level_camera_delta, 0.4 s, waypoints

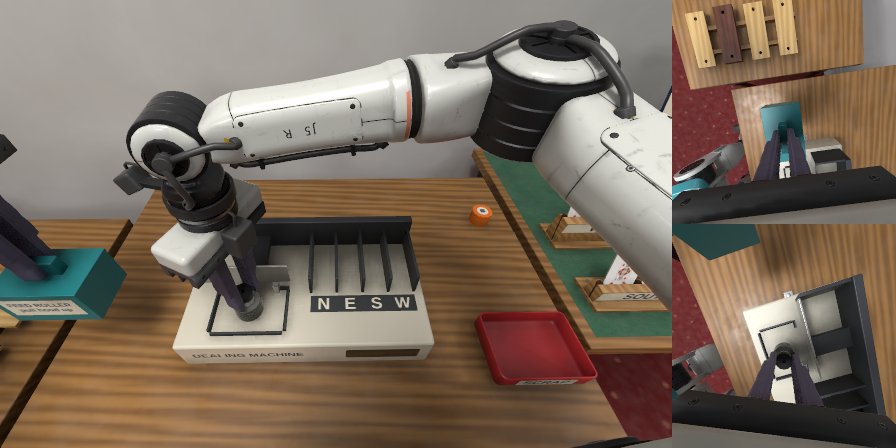R -140 400 236, 0 100 0, 41 0 91, 27. L -365 303 217, 0 100 0, -2 0 100, 13. Base. Head -11 47. Camera 529, 0 73 68, 100 0 0

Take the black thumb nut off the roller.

R509483498500510500491 L500500500500500500487 B500500500 E500500
